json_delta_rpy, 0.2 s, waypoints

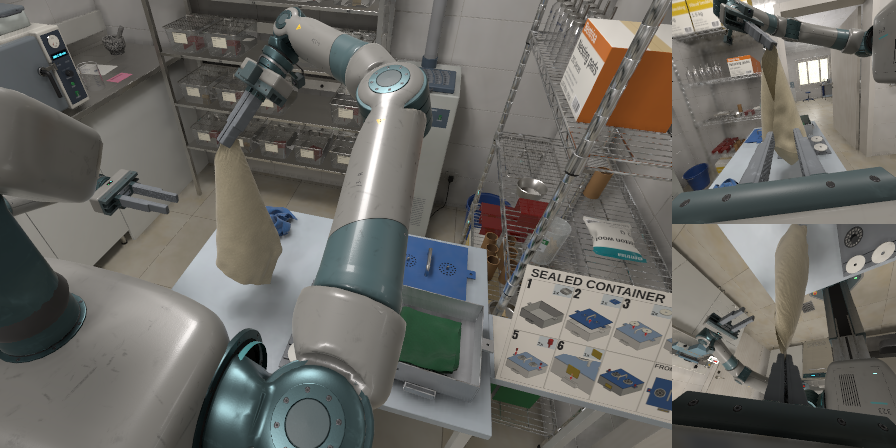R 566 118 504, -60 42 -68, -57 -82 0, 2. L 548 308 301, 6 -99 -9, -100 -6 0, 35. Base. Camera -52 -285 912, 71 19 -68, 27 -96 2

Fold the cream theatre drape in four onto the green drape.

{"right": {"position": {"x": 0.8, "y": -1.0, "z": -0.7}, "rotation": {"roll": 2.4, "pitch": 3.5, "yaw": 2.1}}, "left": {"position": {"x": 3.3, "y": -9.6, "z": 32.6}, "rotation": {"roll": -3.0, "pitch": -0.5, "yaw": 1.5}}, "base": {"forward": 0.0, "left": -0.2, "turn_left": 0.0}}
